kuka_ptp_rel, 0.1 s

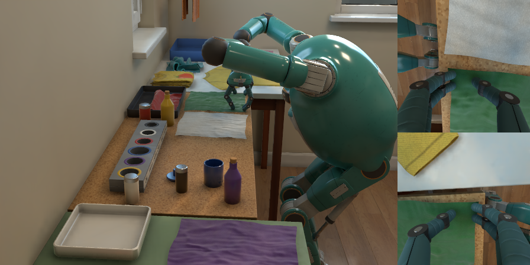R joints 109 91 -67 141 101 -86 -107, 357 -228 22, -1 -1 -100, -100 -7 1, 28, tips 0 -23 145, 12 22 146, -12 22 147. L joints 133 41 -84 122 -79 79 113, 347 -19 21, 0 0 -100, 100 8 0, 28, tips 0 23 145, 12 -22 146, -12 -22 147. Torso joints 318. Base. Camera 224 1875 663, 14 -92 -37, -99 -15 0

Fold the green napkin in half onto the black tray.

R: PTP_REL {A1 -0.11, A2 -0.01, A3 -0.06, A4 0.03, A5 -0.15, A6 0.08, A7 0.02}
R: GRIP(28.1)
L: PTP_REL {A1 -0.06, A2 0.03, A3 -0.05, A4 0.12, A5 -0.10, A6 -0.05, A7 0.08}
L: GRIP(28.2)
